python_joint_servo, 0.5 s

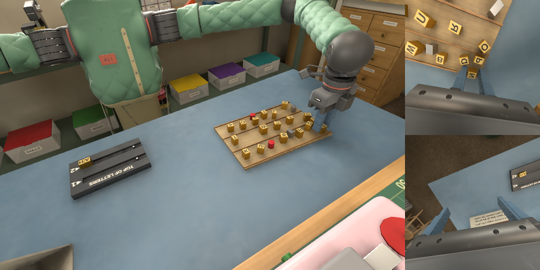R joints 114 67 -84 111 -71 112 -132, 632 -408 274, 0 0 -100, 0 100 0, 110. L joints 101 65 -98 95 95 -91 37, 789 494 32, 0 0 -100, -11 99 0, 26. Torso joints 455. Camera 1119 37 442, -72 22 -66, 36 93 -8
right.servo_j([1.981, 1.171, -1.459, 1.938, -1.232, 1.958, -2.300])
right.gripper.move(0.110)
left.servo_j([1.767, 1.126, -1.716, 1.664, 1.652, -1.592, 0.647])
left.gripper.move(0.026)
torso.move(0.455)

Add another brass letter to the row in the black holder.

left.servo_j([1.767, 1.126, -1.713, 1.663, 1.653, -1.596, 0.646])
left.gripper.move(0.010)
